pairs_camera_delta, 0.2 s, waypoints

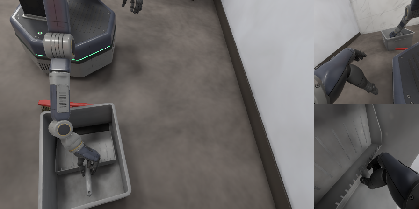R -291 289 785, -14 97 17, 85 3 52, 8, tips 17 31 125, 15 62 125, 6 45 62, -10 43 56, -22 42 51. L -160 -537 1028, -36 83 43, -56 -56 61, 96, tips 15 12 123, 21 -106 124, 4 -106 125, -13 -107 122, -28 -104 102. Camera 921, 19 -52 -83

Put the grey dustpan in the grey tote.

R: position x=-1 y=+2 z=+2 rotation rx=-0.3 ry=-1.2 rz=+0.2 grip=-8 thumb thumb_x=+1 thumb_y=+33 thumb_z=-15 index index_x=+7 index_y=-31 index_z=-15 middle middle_x=+0 middle_y=+0 middle_z=+0 ring ring_x=+0 ring_y=+0 ring_z=+0 little little_x=+0 little_y=+0 little_z=+0 | L: rotation rx=-0.1 ry=+0.0 rz=+0.0
